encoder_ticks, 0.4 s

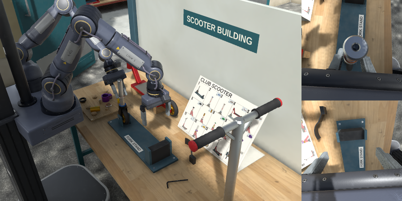R joints 48 20 -3 98 -16 47 -121, 313 -544 963, 0 0 -100, -99 17 0, 110. L joints -31 63 11 95 18 19 100, 366 -224 920, -10 -58 -81, -99 16 0, 37. Torso joints 580. Base. Camera -387 -1318 1723, 55 63 -54, 73 -68 -5
2591,2278,2014,3161,1865,2587,669,110,1693,2762,2175,3127,2255,2263,3190,37,580,0,0,2048

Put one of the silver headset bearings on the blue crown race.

2591,2278,2014,3162,1865,2587,669,110,1722,2832,2187,3113,2252,2218,3152,32,580,0,0,2048
